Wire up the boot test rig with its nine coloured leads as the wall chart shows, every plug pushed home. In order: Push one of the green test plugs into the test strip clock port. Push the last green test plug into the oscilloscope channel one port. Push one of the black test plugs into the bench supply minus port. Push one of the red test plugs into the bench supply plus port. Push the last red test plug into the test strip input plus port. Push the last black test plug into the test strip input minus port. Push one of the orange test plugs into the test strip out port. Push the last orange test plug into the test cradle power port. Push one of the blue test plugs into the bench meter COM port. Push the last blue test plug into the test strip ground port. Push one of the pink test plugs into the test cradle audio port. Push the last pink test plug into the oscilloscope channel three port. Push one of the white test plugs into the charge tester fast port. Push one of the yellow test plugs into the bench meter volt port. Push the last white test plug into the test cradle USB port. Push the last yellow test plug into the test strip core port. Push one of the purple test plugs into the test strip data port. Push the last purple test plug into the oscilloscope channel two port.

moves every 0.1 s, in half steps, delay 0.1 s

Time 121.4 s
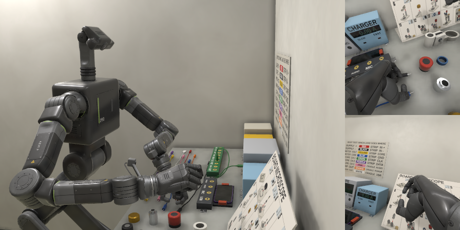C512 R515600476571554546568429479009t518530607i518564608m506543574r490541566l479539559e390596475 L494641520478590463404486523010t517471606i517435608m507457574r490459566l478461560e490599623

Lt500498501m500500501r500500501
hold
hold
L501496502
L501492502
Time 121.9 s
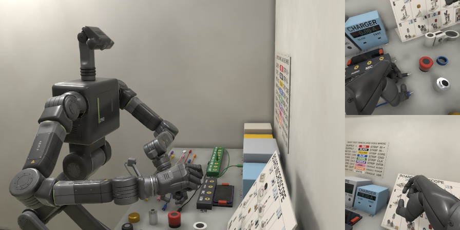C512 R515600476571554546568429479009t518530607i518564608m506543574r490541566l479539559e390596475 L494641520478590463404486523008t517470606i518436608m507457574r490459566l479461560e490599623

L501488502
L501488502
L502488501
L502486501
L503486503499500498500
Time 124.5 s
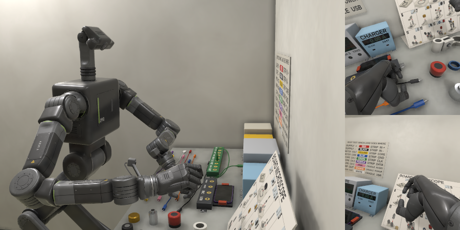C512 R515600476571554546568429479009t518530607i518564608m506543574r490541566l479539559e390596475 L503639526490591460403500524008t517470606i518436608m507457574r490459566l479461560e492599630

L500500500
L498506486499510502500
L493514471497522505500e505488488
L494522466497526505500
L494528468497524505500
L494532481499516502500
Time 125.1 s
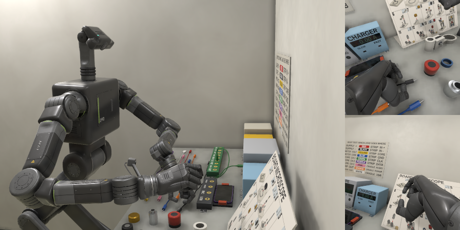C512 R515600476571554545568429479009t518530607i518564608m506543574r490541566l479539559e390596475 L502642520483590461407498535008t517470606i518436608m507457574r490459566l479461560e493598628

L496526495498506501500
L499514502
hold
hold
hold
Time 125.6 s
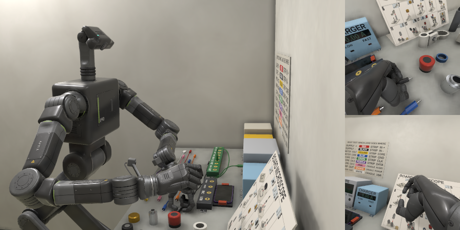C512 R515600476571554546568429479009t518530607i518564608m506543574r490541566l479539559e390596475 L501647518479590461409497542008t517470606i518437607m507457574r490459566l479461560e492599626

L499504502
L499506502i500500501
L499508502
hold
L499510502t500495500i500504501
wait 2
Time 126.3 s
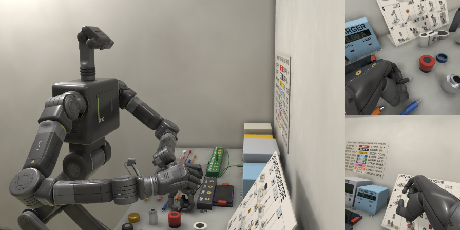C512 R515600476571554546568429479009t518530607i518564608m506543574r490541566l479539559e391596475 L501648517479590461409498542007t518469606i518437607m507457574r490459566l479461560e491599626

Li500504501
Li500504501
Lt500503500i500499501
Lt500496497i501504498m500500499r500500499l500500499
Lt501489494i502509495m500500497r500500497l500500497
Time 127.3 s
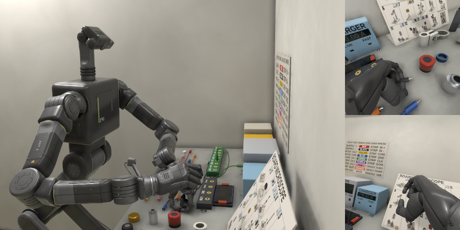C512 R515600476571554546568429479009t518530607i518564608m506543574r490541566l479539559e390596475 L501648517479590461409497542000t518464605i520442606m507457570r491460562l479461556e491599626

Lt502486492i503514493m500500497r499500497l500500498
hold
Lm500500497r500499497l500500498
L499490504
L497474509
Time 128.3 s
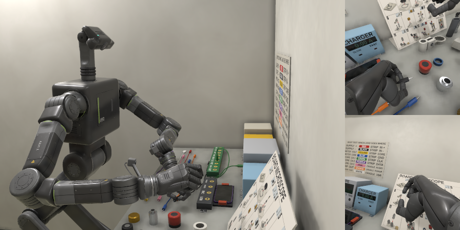C512 R515600476571554546568429479009t518530607i518564608m506543574r490541566l479539559e391596475 L498636521479590461409497541000t518464605i519443607m507456563r490458556l479459551e494596630

L436448545501492502500t501489495i502509495r500499499e502502512
L432452546501492502500t502488494i502511494e498504507
L432454544500494500500t502486493i503512493e496506499
L426452533499494502500t502485492i503514492e491506486
L421452516497496503500e486506467
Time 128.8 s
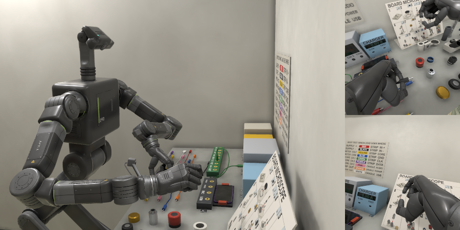C512 R515600476571554546568429479009t518530607i518564608m506543574r490541566l479539559e391596475 L482622532482590460406497535000t518464605i519443607m507455562r490457556l478458551e495596633

L419456495495498504500e480506450
L422462476492500507500i503514491e478502436
L428466463492500507500t502487493i503512493e488482433
L435470459492500507500t501492495i502508495e498460434
L447476462491502505500t500494497i501506497e499460444
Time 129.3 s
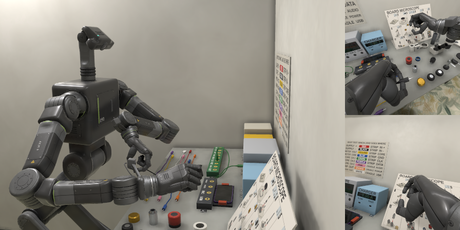C512 R515600476571554546568429479009t518530607i518564608m506543574r490541566l479539559e390596475 L461611529479586454406495533000t518464605i519443607m507455562r490457556l478458551e491596620

L460482471493502504500e492482459
L476488482t501494497e487496472
L490492495499500502500e494500487
hold
L501498502
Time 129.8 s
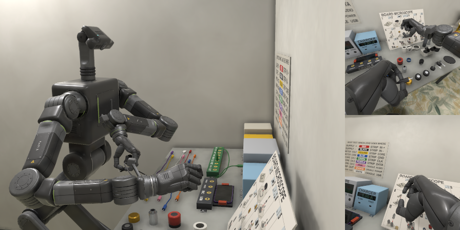C512 R515600476571554546568429479009t518530607i518564608m506543574r490541566l479539559e391596475 L452607522476583450406493534001t517465605i519443607m507455562r490457556l478458551e490591611

hold
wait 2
L499498502
Le485520500
Le466546504
Le452560506
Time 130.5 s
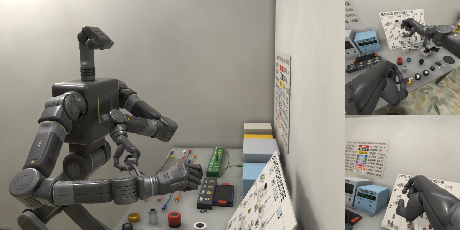C512 R515600476571554546568429479009t518530607i518564608m506543574r490541566l479539559e390596475 L452607522476583450406493534001t518465605i519443607m507455562r490457556l478458551e489593611

Le445560504
Le442556503
Le440552502
Le435548501
Le441540499
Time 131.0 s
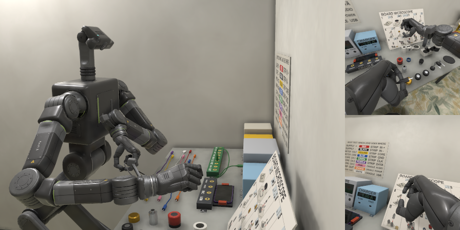C512 R515600476571554546568429479009t518530607i518564608m506543574r490541566l479539559e391596475 L452607522475583450406493535001t518465605i519443607m507455562r490457556l478458551e475608612

hold
hold
hold
L518500511498498499500e519494513
L536504520499498496500e544486528
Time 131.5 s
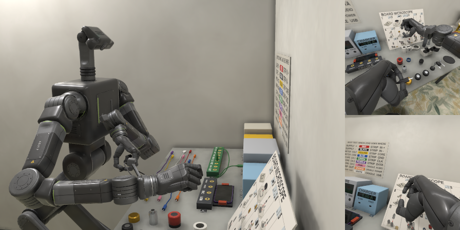C512 R515600476571554546568429479009t518530607i518564608m506543574r490541566l479539559e390596475 L452607522476583450406493534001t518465605i519443607m507455562r490457556l478458551e467613613

L554506532499496496500e565476541
L569508540499494496500e552488553
L583510546499494496500
L591512552498494494500
L594512555496492493500
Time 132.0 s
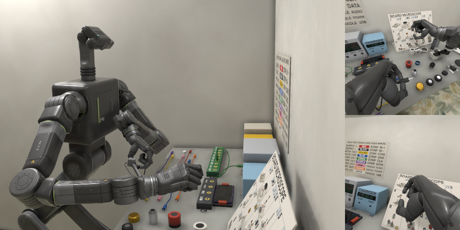C512 R515600476571554546568429479009t518530607i518564608m506543574r490541566l479539559e391596475 L468609530481584448405497530001t518465605i519443607m507455562r490457556l478458551e479610625

L597512556496492493500e528494584
L599512556498492492500e527488582
L599512556498490492500e520486580
L596512554498490494500
L597512556498490494500
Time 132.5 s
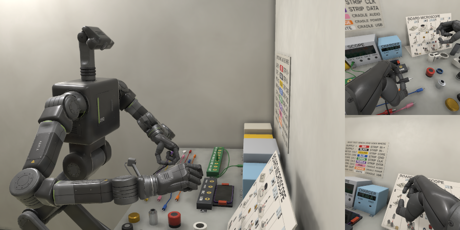C512 R515600476571554546568429479009t518530607i518564608m506543574r490541566l479539559e390596475 L494613545490583445403504523001t518465605i519443607m507455562r490457556l478458551e486608648

L594512561496488493500
L589512567495484491500e498488570
L580510572494476494500e490492564
L574508578492470494500e480498558
L560506580491464492500e473506550
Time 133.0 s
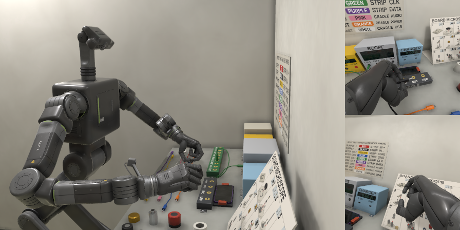C512 R515600476571554546568429479009t518530607i518564608m506543574r490541566l479539559e390596475 L519616561503581442401510509001t518465605i519443607m507455562r490457556l478458551e486605667

L546504576491462492500t500493497i501507496
L534502571490462495500
L527502569489462497500t501492496i502508495
L523502568491462497500t501490495i502510494
L520500567491462497500t501488494i502511493e474510516
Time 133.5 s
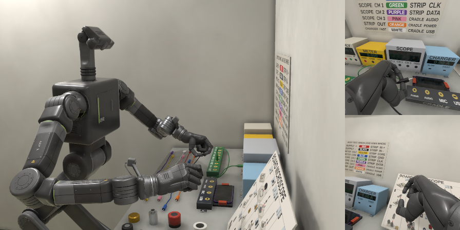C512 R515600476571554546568429479009t518530607i518564608m506543574r490541566l479539559e391597475 L532617581527575440404514475001t517465605i519443607m507455562r490457556l478458551e478608678

L519500563491462497500t502487493i503513492e477508513
L519500563491462497500t502485492i503514491e478510509
L519502563491462497500e479514506
L519502563490462495500t502484492i503515491e480512504
L521502563491462497500
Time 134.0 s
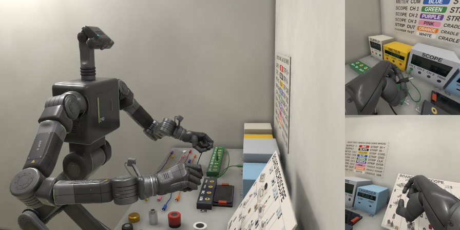C512 R515600476571554546568429479009t518530607i518564608m506543574r490541566l479539559e391597475 L539618598549569447419513442000t517464605i519444607m507455562r490457556l478458551e471611681

L521502563491462497500t502486493i503513492
L519500561491462497500t502488494i502512493
L519500561491462497500t502487493i503513492e492508494
L521500563491462497500i503512493e496504495
L526502565491462499500t501489495i502511494
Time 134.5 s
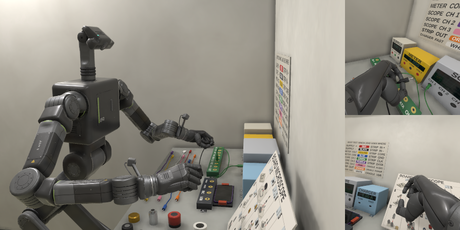C512 R515600476571554546568429479009t518530607i518564608m506543574r490541566l479539559e391597475 L545618615568563462445509417000t517464606i519443607m507455562r490457556l478458551e467614681

L534504571492462502500t501493497i502507496
L545506578496464507500
L561508582500470515500e529484499
L573512582505480524500i501508495e541472504
L582514577509490531500e549466502
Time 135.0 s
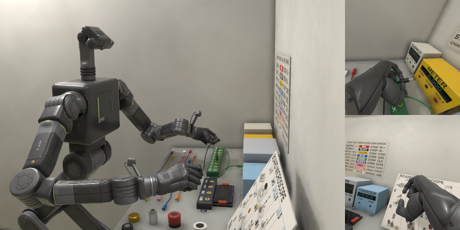C512 R515600476571554546568429479009t518530607i518564608m506543574r490541566l479539559e391597475 L556619636574565482474503403000t517465606i520443607m507455562r490457556l478458551e469613680

L585516574511496534500t502490495i501509494e553462496
L586520568511500534500t502488494i501511493e556460491
L578526558511502534500t502487493i501512492
L557542537509502531500t503485492i501514491
L535554512507500523500t503483490i500515490
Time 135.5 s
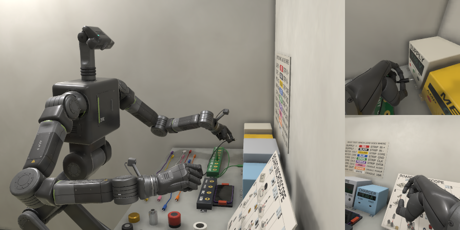C512 R515600476571554545568429479009t518530607i518564608m506543574r490541566l479539559e390597475 L578626655552585492478505403000t516464606i522444607m507455562r490457556l478458551e483603678

L519552500505500515500t504484491
L511538496504500511500
L504520499
Lt503488494i501511494
Lt503493497i501507497
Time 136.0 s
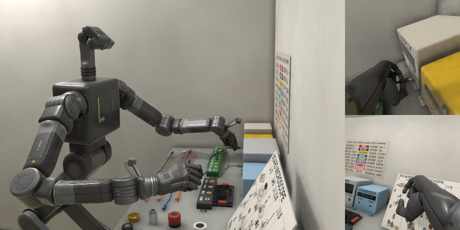C512 R515600476571554545568429479009t518530607i518564608m506543574r490541566l479539559e390596475 L583638656539592496477505403000t517464606i520444607m507455562r490457556l478458551e488602670

hold
hold
hold
hold
L499498502499490496500
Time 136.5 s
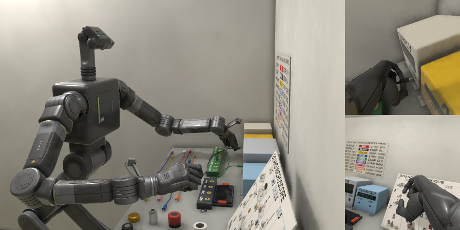C512 R515600476571554545568429479009t518530607i518564608m506543574r490541566l479539559e391596475 L583638656539592496477505403000t518465606i520443608m507455562r490457556l478458551e488602670

L501500502498480494500
L502500499499484496500
hold
L502498501
L504498501
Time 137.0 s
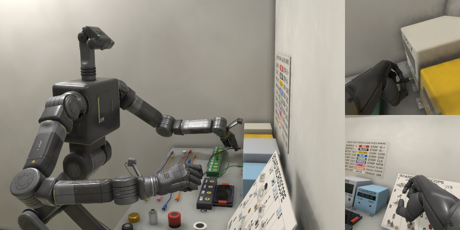C512 R515600476571554546568429479009t518530607i518564608m506543574r490541566l479539559e391596475 L583638656541591499487505401001t518465606i520443608m507455562r490457556l478458551e489602667

L504498501
L504498499
L506498498
L506498498
hold
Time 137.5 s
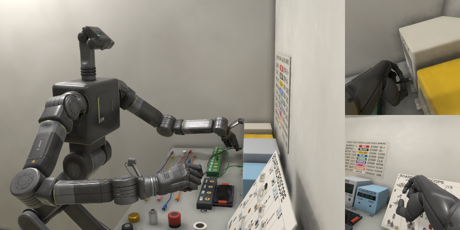C512 R515600476571554546568429479009t518530607i518564608m506543574r490541566l479539559e391596475 L585638656541591499487505401001t518465606i520443608m507455562r490457556l478458551e490601666

Lt502491496i500509495
Lt502489494i501510493
L501498502t503487493i502511492
L501498502t503488494i502510494
L504498501t503487493i502512493
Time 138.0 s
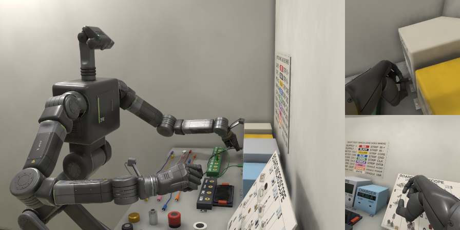C512 R515600476571554546568429479009t518530607i518564608m506543574r490541566l479539559e391596475 L585638656541591499487505401000t517465606i519444607m507455562r490457556l478458551e491601665

L508496500t503485492i503513492
L512496498t503483491i503514491
L514496498499500498500
L514498498
L514496498t505484491
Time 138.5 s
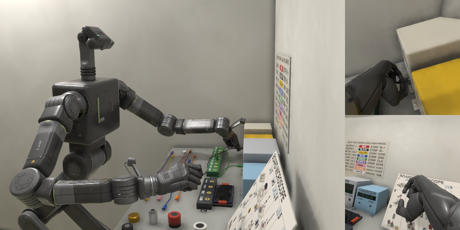C512 R515600476571554546568429479009t518530607i518564608m506543574r490541566l479539559e391596475 L587638656541591499487505401000t516464606i519444607m507455562r490457556l478458551e492600664

L516496497
L517496495
L517496495
L516496497
hold
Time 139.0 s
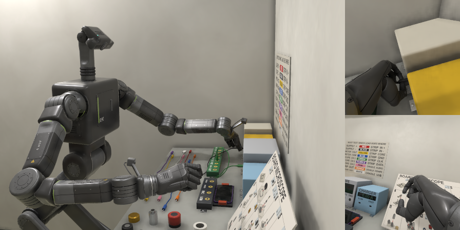C512 R515599476571554546568429479009t518530607i518564608m506543574r490541566l479539559e391596475 L588638655542591500487505401000t516464606i519444607m507455562r490457556l478458551e493599662

hold
Lt504484491
hold
L510496499
L502498501
L497498505t503488494i502511494
L497498505t501496498i501504498
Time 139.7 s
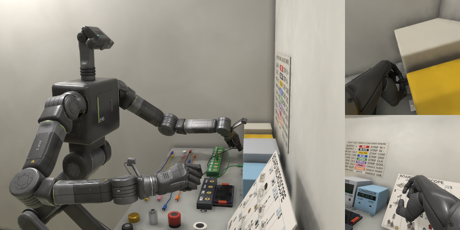C512 R515599476571554545568429479009t518530607i518564608m506543574r490541566l479539559e390596475 L589638655542591499487505401000t515464606i519444607m507455562r490457556l478458551e493599663

Lt499500500i500499500
L499500502t500501500
Lt500501500i500498500
L499500502t500503501i500498500
Lt500505501i499495500m500501502r500501501l500501501
Lt501506501i499495500m500501506r500501502
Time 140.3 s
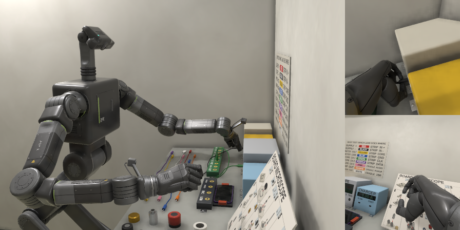C512 R515600476571554545568429479009t518530607i518564608m506543574r490541566l479539559e391596475 L588638655542591499487505401004t515467606i519441607m507455562r490457556l478458551e492600663

Lt502503499r500501505l501502505
Lt502500499m500500506r500501504l501501504
Li500499501m500500506r500501507l501501506
Lm500500505l500501504
Lm500500504r500501505l500501504
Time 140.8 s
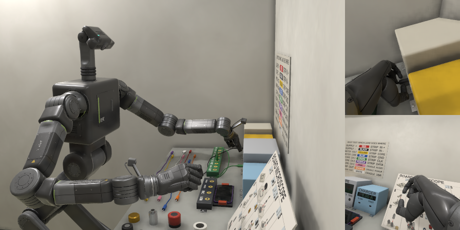C512 R515600476571554546568429479009t518530607i518564608m506543574r490541566l479539559e391597475 L588638656542591499487505401010t517471606i518436607m507456570r490459561l479460556e492600663

Lr500500502
Lr500500501
L498494501
L496474501499500498500e502494512
L490448503498500494500e499492523
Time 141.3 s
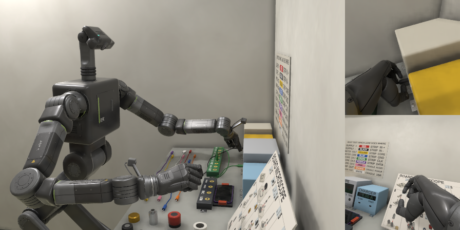C512 R515600476571554546568429479009t518530607i518564608m506543574r490541566l479539559e391596475 L588637655542591499487505401010t517470606i518436608m507456574r490460566l478461560e492600663

L478430505496500487500e486502538
L469422507495502478500e475510549
L466414511494504473500e471510555
L467408510494508473500e471502555
L473414508495512478500e479496548
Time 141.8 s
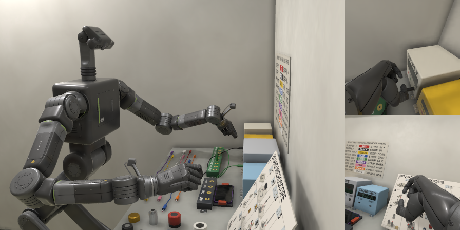C512 R515600476571554546568429479009t518530607i518564608m506543574r490541566l479539559e390597475 L582617657557582495485504401010t517470606i518436608m507456574r490460566l478461560e488600674

L480424508497512482500e485492540
L487438506498510488500e490490530
L490454503498508492500
L494474502
L499490502499502498500
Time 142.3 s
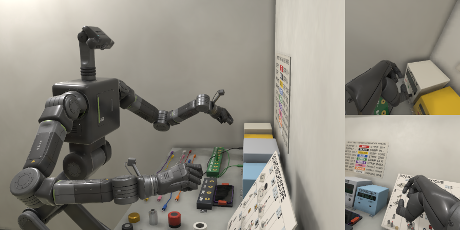C512 R515600476571554545568429479009t518530607i518564608m506543574r490541566l479539559e391596475 L578600657566574487477504403010t517470606i518436608m507456574r490460566l478461560e484598684

hold
L498500501
B499499501
B495493509
B489485520
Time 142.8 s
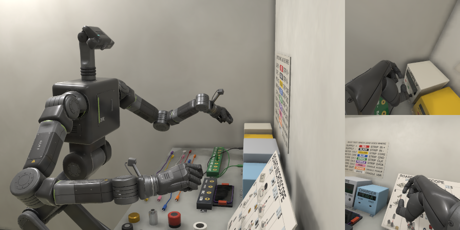C512 R515600476570554546568429480009t518530607i518564608m506543574r490541566l479539559e390596475 L578600658567573487476504403010t517470606i518436608m507456574r490460566l478461560e484598684

B485481526
B488486519
hold
hold
hold
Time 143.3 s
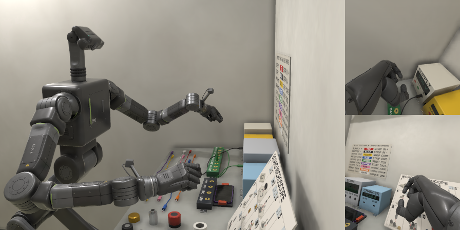C512 R514599477568554550568429483009t518530607i518564608m506543574r490541566l479539559e391596469 L566598662568573491482504402010t517470606i518436608m507456574r490460566l478461560e471598684

hold
hold
hold
hold
hold
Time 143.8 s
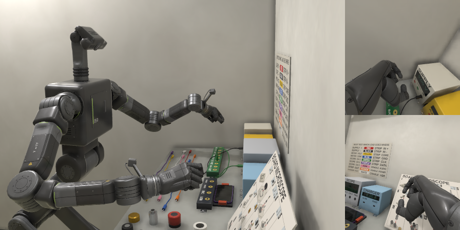C512 R515600478568554550569429484009t518530607i518564608m506543574r490541566l479539559e391596469 L567599663567573491482504402010t517470606i518436608m507456574r490460566l478461560e472598684

hold
Le497510488
Le494528468
L498498500e492540450
Le492544442
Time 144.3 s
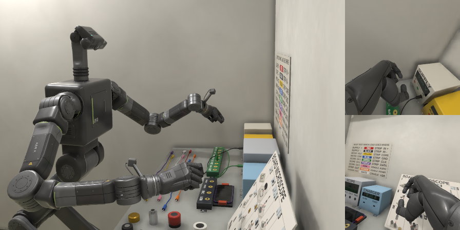C512 R516600478568554550569429484009t518530607i518564608m506543574r490541566l479539559e391596469 L567600663567574490482504402010t517470606i518436608m507456574r490460566l478461560e471601681

Le493540438
Le492536434
Le495526444
hold
hold
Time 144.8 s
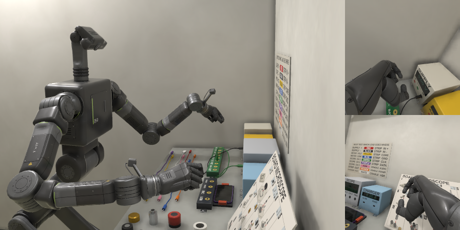C512 R516600478568554550569429484009t518530607i518564608m506543574r490541566l479539559e391596469 L567599663567574490482504402010t517470606i518436608m507456574r490460566l478461560e469611665

hold
L483504488500508502500t500499501i500501500
L466508469503518503500
L454510453503526503500t500499500
L446512447501532506500
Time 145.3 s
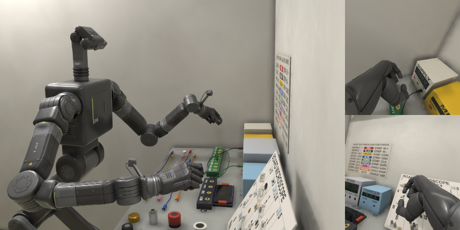C512 R516600478568554550569429484009t518530607i518564608m506543574r490541566l479539559e391596469 L563601658565575486474505404009t517470607i518436608m507456574r490460566l478461560e467613665

L440514440502536508500
L438516437504538507500
L437516435504538507500e460514520
L435516435504540507500
L435516435504540507500
